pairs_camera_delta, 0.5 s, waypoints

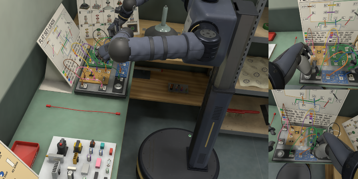R -103 -260 1736, 11 97 22, -88 -1 48, 0, tips 15 37 124, 16 55 125, 7 45 63, -10 42 56, -22 42 51. L -143 -173 1622, 0 33 94, 96 -28 9, 14, tips 17 -26 106, 17 -67 108, 7 -44 74, -10 -40 66, -21 -39 59. Base. Camera 1899, 7 -75 -65

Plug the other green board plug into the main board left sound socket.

R: position x=-35 y=+16 z=+89 rotation rx=+11.8 ry=-25.5 rz=+3.2 grip=+1 thumb thumb_x=+2 thumb_y=+12 thumb_z=-4 index index_x=+1 index_y=-11 index_z=-4 middle middle_x=+0 middle_y=+0 middle_z=+1 ring ring_x=+0 ring_y=+0 ring_z=+0 little little_x=+0 little_y=+0 little_z=+1 | L: position x=-22 y=-31 z=+40 rotation rx=+1.0 ry=+7.8 rz=+1.2 grip=+1 thumb thumb_x=+0 thumb_y=+0 thumb_z=+0 index index_x=+0 index_y=+0 index_z=+0 middle middle_x=+0 middle_y=+0 middle_z=-1 ring ring_x=+0 ring_y=+0 ring_z=+0 little little_x=+0 little_y=+0 little_z=+0 | base forward=+0 left=+0 turn_left=+0.0
